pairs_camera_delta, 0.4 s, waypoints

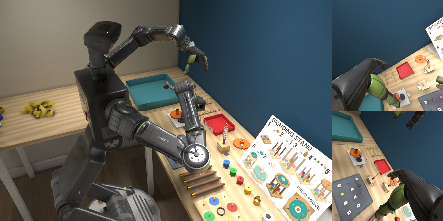R 123 19 1216, 2 82 57, 60 -47 65, 96, tips 15 -12 123, 23 106 124, 6 106 125, -10 40 66, -21 39 60. L 149 -201 1284, 1 82 57, -89 26 -37, 96, tips 15 12 123, 23 -106 124, 6 -106 125, -10 -40 66, -21 -39 60. Base. Camera 983, -1 -82 -57

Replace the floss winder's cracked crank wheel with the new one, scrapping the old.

R: position x=+0 y=+0 z=+0 thumb thumb_x=+0 thumb_y=+0 thumb_z=+0 index index_x=-1 index_y=+0 index_z=+0 middle middle_x=+0 middle_y=+0 middle_z=+0 ring ring_x=+0 ring_y=+0 ring_z=+0 little little_x=+0 little_y=+0 little_z=+0 | L: position x=+0 y=+0 z=+0 rotation rx=+0.0 ry=+0.0 rz=-0.1 thumb thumb_x=+0 thumb_y=+0 thumb_z=+0 index index_x=-1 index_y=+0 index_z=+0 middle middle_x=+0 middle_y=+0 middle_z=+0 ring ring_x=+0 ring_y=+0 ring_z=+1 little little_x=+0 little_y=+0 little_z=+0 | base forward=+36 left=-2 turn_left=-1.3
